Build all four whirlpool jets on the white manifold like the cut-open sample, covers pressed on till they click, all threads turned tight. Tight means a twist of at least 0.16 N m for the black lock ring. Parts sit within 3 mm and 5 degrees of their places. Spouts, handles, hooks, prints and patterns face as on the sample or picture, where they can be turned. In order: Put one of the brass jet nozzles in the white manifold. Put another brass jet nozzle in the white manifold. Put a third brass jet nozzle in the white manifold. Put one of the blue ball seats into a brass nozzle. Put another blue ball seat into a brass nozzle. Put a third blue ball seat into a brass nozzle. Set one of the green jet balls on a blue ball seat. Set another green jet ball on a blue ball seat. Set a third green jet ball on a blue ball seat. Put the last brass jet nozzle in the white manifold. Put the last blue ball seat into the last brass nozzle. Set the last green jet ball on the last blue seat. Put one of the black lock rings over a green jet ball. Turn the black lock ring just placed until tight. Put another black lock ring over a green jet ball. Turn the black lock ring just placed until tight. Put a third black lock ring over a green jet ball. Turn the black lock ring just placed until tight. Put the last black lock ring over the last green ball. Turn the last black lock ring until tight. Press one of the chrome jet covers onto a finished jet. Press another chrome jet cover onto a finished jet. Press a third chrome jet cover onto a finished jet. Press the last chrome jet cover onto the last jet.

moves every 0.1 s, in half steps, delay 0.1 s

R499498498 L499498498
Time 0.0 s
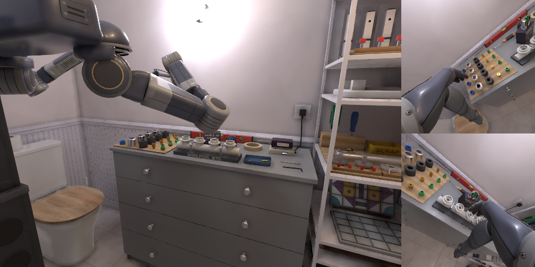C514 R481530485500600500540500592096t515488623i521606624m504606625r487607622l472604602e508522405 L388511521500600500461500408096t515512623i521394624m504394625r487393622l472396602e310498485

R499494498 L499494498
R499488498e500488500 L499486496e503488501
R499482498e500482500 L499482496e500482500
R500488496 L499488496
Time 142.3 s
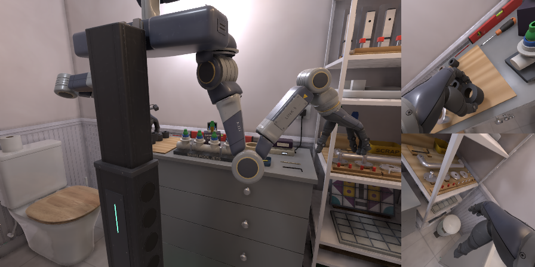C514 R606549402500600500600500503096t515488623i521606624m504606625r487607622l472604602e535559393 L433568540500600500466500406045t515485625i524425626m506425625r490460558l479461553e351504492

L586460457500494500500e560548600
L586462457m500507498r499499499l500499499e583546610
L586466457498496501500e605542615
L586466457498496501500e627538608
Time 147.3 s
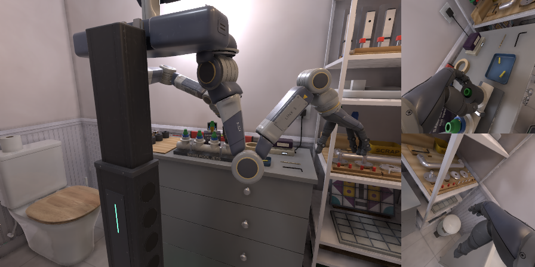C514 R606549402500600500600500503096t515488623i521606624m504606625r487607622l472604602e535558393 L537564507500600500408500460045t515484625i524425626m506425625r490457556l478459551e448484536

L495504498500566500500
L495502498500556500500
L495502498499554498500
L496502500499554498500
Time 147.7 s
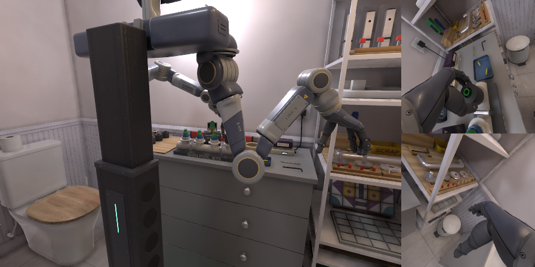C514 R607549402499600500600501503096t515488623i521606624m504606625r487607622l472604602e535559393 L537564507500600501400499508045t515485625i524425626m506425625r490457556l478459551e444483537

L496502500500556500500e479588508
L497502499500556500500e485604501
L497502499500560500500t499484497m501506499e501602488
L497502499500574500500e525596474
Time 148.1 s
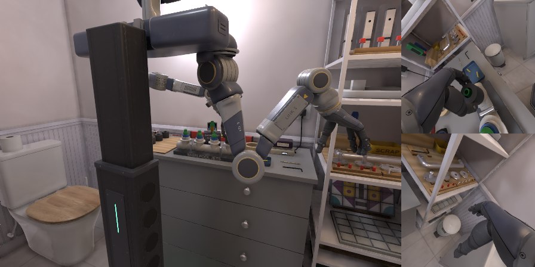C514 R606549402500600500600500503096t515488623i521606624m504606625r487607622l472604602e535559393 L537564507500600500412500548045t516485625i524424626m506425625r490457556l478459551e442503537

L496504500500588500500e552568465
L496504500500598500500
L496504500500602500500
L496504500500590500500
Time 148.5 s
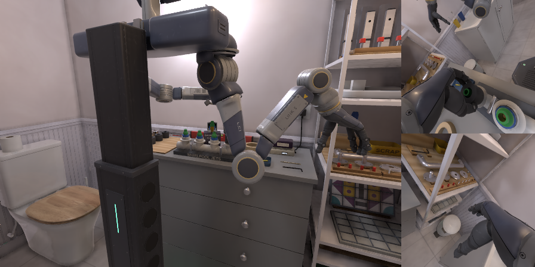C514 R606549402500600500600500503096t515488623i521606624m504606625r487607622l472604602e535559393 L537564507500600500462500592045t515484624i524424626m507424625r490457556l478459551e457510529

L496502500500570500500
L496502500501542502500
L496502500501516502500t501485498i498509498m500508499
L496502500500504500500
